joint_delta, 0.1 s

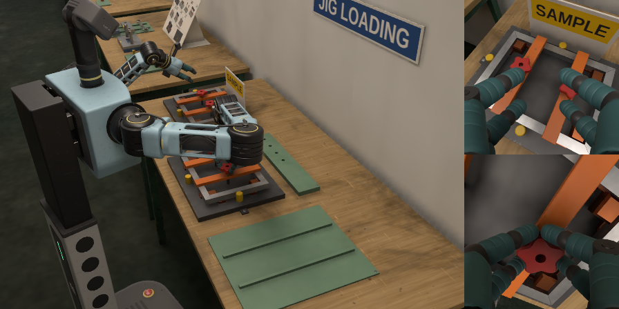R joints 88 53 -98 122 -96 83 -38, 394 -166 85, 0 0 -100, 29 -96 0, 1, tips 19 -10 127, 19 7 126, -19 21 130, -19 -23 130. L joints 20 42 -6 124 -154 88 -57, 554 329 207, 75 13 -64, 17 -99 0, 31, tips 19 24 131, 19 -24 131, -19 -24 131, -19 27 131. Torso joints 723. Base. Camera -355 -1258 966, 48 69 -54, 80 -59 -4

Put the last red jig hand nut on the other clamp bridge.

R501498498497500499565499t500502500i500493496m500477490r500526489 L500500499498500499500501i500499500r500500501 B500500500
